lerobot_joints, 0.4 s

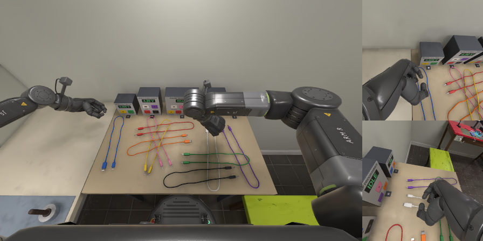R joints 83 24 -95 107 -112 115 18, 432 -133 903, 38 4 -93, -31 -94 -17, 4, tips 18 33 107, 18 61 108, 6 43 74, -10 40 66, -21 39 60. L joints 79 75 -90 88 -68 47 -150, 486 364 913, -16 -66 -74, -92 -16 34, 5, tips 17 -33 107, 18 -61 108, 6 -43 74, -10 -40 66, -21 -39 60. Torso joints 300. Base. Head 0 50. Camera 86 2 1384, 61 0 -79, 0 -100 0
{"right_j1.pos": 82.9, "right_j2.pos": 23.9, "right_j3.pos": -94.7, "right_j4.pos": 106.7, "right_j5.pos": -111.5, "right_j6.pos": 115.3, "right_j7.pos": 18.1, "right_grip.pos": 4, "right_thumb_x.pos": 17.7, "right_thumb_y.pos": 33.0, "right_thumb_z.pos": 106.6, "right_index_x.pos": 18.0, "right_index_y.pos": 61.2, "right_index_z.pos": 107.7, "right_middle_x.pos": 6.2, "right_middle_y.pos": 43.5, "right_middle_z.pos": 74.2, "right_ring_x.pos": -9.8, "right_ring_y.pos": 39.9, "right_ring_z.pos": 66.3, "right_little_x.pos": -21.4, "right_little_y.pos": 39.0, "right_little_z.pos": 59.9, "left_j1.pos": 78.7, "left_j2.pos": 74.6, "left_j3.pos": -90.0, "left_j4.pos": 87.8, "left_j5.pos": -67.8, "left_j6.pos": 46.9, "left_j7.pos": -150.0, "left_grip.pos": 5, "left_thumb_x.pos": 17.2, "left_thumb_y.pos": -32.5, "left_thumb_z.pos": 106.5, "left_index_x.pos": 18.0, "left_index_y.pos": -61.2, "left_index_z.pos": 107.8, "left_middle_x.pos": 6.3, "left_middle_y.pos": -43.2, "left_middle_z.pos": 74.3, "left_ring_x.pos": -9.7, "left_ring_y.pos": -40.1, "left_ring_z.pos": 66.3, "left_little_x.pos": -21.2, "left_little_y.pos": -39.0, "left_little_z.pos": 60.0, "t1.pos": 299.9, "forward.pos": 0.0, "left.pos": 0.0, "turn_left.pos": 0.0, "pan.pos": 0.1, "tilt.pos": 50.0}

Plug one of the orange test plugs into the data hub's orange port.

{"right_j1.pos": 84.6, "right_j2.pos": 13.7, "right_j3.pos": -98.2, "right_j4.pos": 92.9, "right_j5.pos": -97.3, "right_j6.pos": 113.1, "right_j7.pos": 32.7, "right_grip.pos": 5, "right_thumb_x.pos": 17.7, "right_thumb_y.pos": 32.9, "right_thumb_z.pos": 106.6, "right_index_x.pos": 18.3, "right_index_y.pos": 61.1, "right_index_z.pos": 107.5, "right_middle_x.pos": 6.2, "right_middle_y.pos": 43.5, "right_middle_z.pos": 74.3, "right_ring_x.pos": -9.8, "right_ring_y.pos": 39.9, "right_ring_z.pos": 66.6, "right_little_x.pos": -21.3, "right_little_y.pos": 39.0, "right_little_z.pos": 59.9, "left_j1.pos": 78.8, "left_j2.pos": 74.6, "left_j3.pos": -90.0, "left_j4.pos": 87.9, "left_j5.pos": -67.8, "left_j6.pos": 47.0, "left_j7.pos": -149.9, "left_grip.pos": 5, "left_thumb_x.pos": 17.2, "left_thumb_y.pos": -32.5, "left_thumb_z.pos": 106.5, "left_index_x.pos": 18.3, "left_index_y.pos": -61.1, "left_index_z.pos": 108.2, "left_middle_x.pos": 6.1, "left_middle_y.pos": -43.5, "left_middle_z.pos": 73.8, "left_ring_x.pos": -9.8, "left_ring_y.pos": -40.0, "left_ring_z.pos": 66.5, "left_little_x.pos": -21.0, "left_little_y.pos": -39.3, "left_little_z.pos": 59.8, "t1.pos": 299.5, "forward.pos": -0.2, "left.pos": 0.1, "turn_left.pos": 0.0, "pan.pos": 0.1, "tilt.pos": 50.0}
